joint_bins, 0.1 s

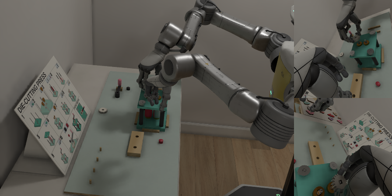R joints 95 49 -79 112 75 -56 47, 644 13 177, 0 1 -100, 73 69 1, 28, tips 15 28 134, 26 73 135, 7 72 135, -11 47 60. L joints 89 83 -69 119 106 -56 7, 597 238 230, 0 -1 -100, -63 78 0, 30, tips 15 -28 134, 26 -73 135, 7 -74 135, -11 -44 71. Torso joints 587. Base. Camera 562 1414 958, 6 -86 -51, -99 -10 5

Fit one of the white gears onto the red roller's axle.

128 128 128 128 127 128 128 33 128 128 128 128 128 128 128 128 128 128 128 128 128 128 128 128 128 128 128 73 128 128 128 128 128 128 128 128 128 128 128 128 128 128 128 128
